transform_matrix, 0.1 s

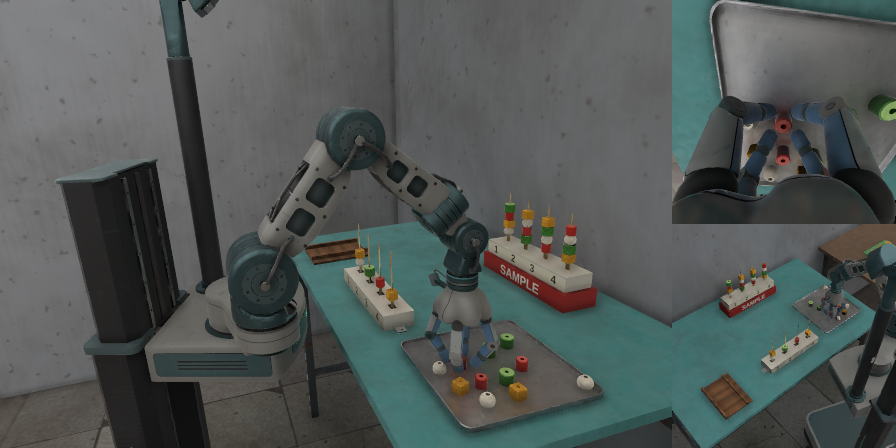R 504 -9 31, 0 0 -100, 95 -33 0, 36, tips 0 -27 157, 27 0 157, 0 27 157, -27 0 158. Base. Camera 354 -828 574, -10 95 -29, 99 9 -6
matrix: 0.327 0.945 0.005 0.504 0.945 -0.327 0.004 -0.009 0.006 0.003 -1.000 0.031; gripper: 0.036; thumb: 0.000 -0.027 0.157; index: 0.027 0.000 0.157; middle: 0.000 0.027 0.157; ring: -0.027 0.000 0.158
base: 0.000 0.000 0.000

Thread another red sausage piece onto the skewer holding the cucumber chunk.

gripper: 0.028; thumb: 0.000 -0.023 0.157; index: 0.022 0.000 0.157; middle: 0.000 0.023 0.157; ring: -0.021 0.000 0.157
